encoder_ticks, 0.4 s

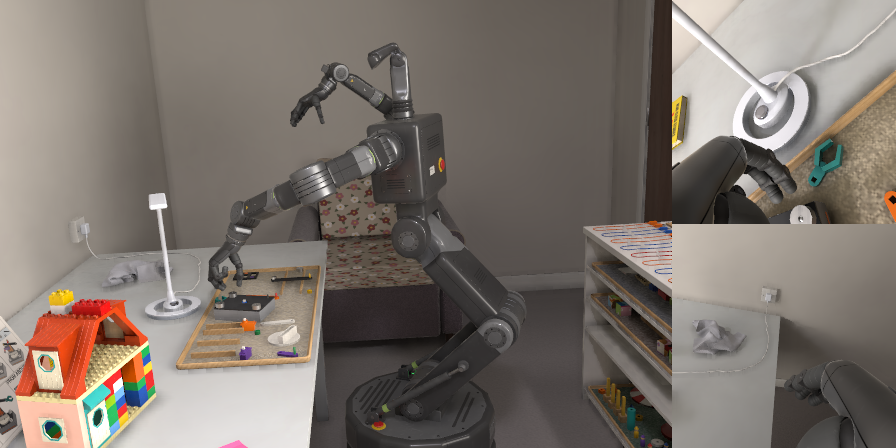R joints 106 61 -63 102 -82 83 -133, 461 -226 478, -5 41 -91, 99 12 0, 96, tips 15 -12 123, 21 106 124, 4 106 125, -13 107 122, -28 104 102. L joints 68 84 -88 106 57 -51 54, 409 465 79, -16 -4 -99, -93 -32 17, 34, tips 15 -22 124, 24 -71 126, 6 -71 125, -10 -41 65, -22 -39 59. Torso joints 283. Base. Camera -648 1992 696, 41 -88 -24, -91 -40 -7
3253,2742,1327,3210,1120,2989,538,96,15,-12,123,21,106,124,4,106,125,-13,107,122,-28,104,102,2824,3006,1044,3255,2693,1467,2666,34,15,-22,124,24,-71,126,6,-71,125,-10,-41,65,-22,-39,59,283,0,0,2048

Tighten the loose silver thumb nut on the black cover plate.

3253,2742,1327,3210,1120,2989,538,96,15,-12,123,21,106,124,4,106,125,-13,107,122,-28,104,102,2818,3011,1041,3259,2686,1474,2672,34,15,-22,124,24,-71,126,6,-71,125,-10,-41,65,-22,-39,59,283,0,0,2048
